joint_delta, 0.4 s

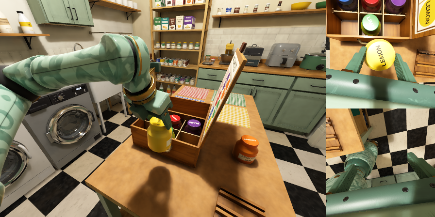R joints 18 127 12 125 164 -103 67, 350 -342 237, -5 0 -100, 0 -100 0, 110. L joints 124 52 -83 128 126 -109 101, 470 179 229, 44 -9 -89, -20 -98 0, 59. Torso joints 231. Base. Head 25 30. Camera 196 39 449, 79 37 -50, 42 -91 0

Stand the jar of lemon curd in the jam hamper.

R499499499502498501500500 L393585581379487541134490 B500500500
